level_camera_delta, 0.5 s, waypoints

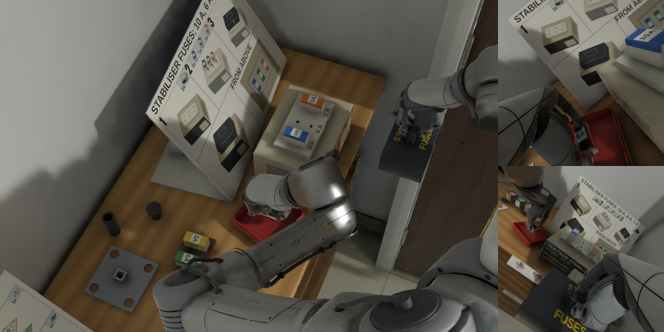R 277 1067 756, 0 100 0, -91 0 41, 7, tips 17 40 134, 25 63 136, 6 64 135, -11 64 131. L -18 1165 639, 0 100 0, 91 1 -41, 25, tips 14 -23 134, 18 -81 136, 7 -48 67, -11 -47 60. Camera 2019, -4 84 54, 100 5 0

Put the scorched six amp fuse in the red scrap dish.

R500500500500500500493t506548469i493464480m499484492r500494498 L500517500500500500486t500499500i500501500m500500500r500501500
